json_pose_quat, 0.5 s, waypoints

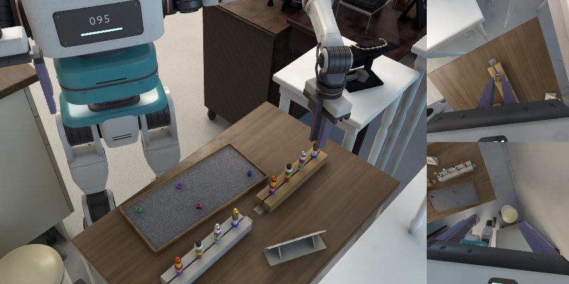R 426 -200 384, 0 0 -100, 0 -100 0, 128. L 424 490 97, 0 0 -100, 99 17 0, 19. Camera 1153 -36 966, -66 21 -72, 30 95 0
{"right": {"position": [0.426, -0.200, 0.384], "rotation": [0.000, -1.000, 0.000, 0.000], "gripper": 0.128}, "left": {"position": [0.424, 0.490, 0.097], "rotation": [0.000, 0.645, 0.764, 0.002], "gripper": 0.019}}

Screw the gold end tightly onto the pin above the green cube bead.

{"right": {"position": [0.425, -0.200, 0.384], "rotation": [0.000, -1.000, 0.001, 0.000]}, "left": {"rotation": [0.001, 0.612, 0.791, 0.002], "gripper": 0.008}}
